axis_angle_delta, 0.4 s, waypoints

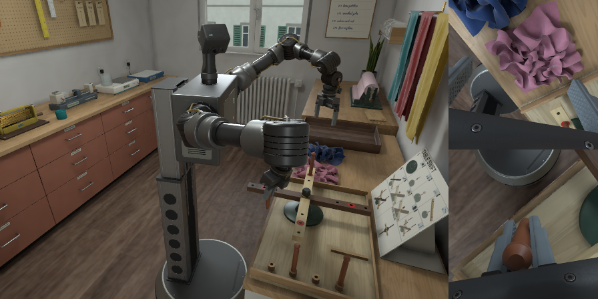R 323 -214 169, -24 16 -96, 58 81 -1, 15. L 551 349 272, 0 0 -100, 61 -79 0, 110. Base. Camera 353 -1089 789, -19 87 -45, 98 22 0

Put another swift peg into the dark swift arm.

right position: -2.1 11.1 1.5; rotation: 0.24 0.06 0.97 2.2; gripper: 0.0
left position: 0.0 0.0 0.0
base: 0.0 0.0 0.0
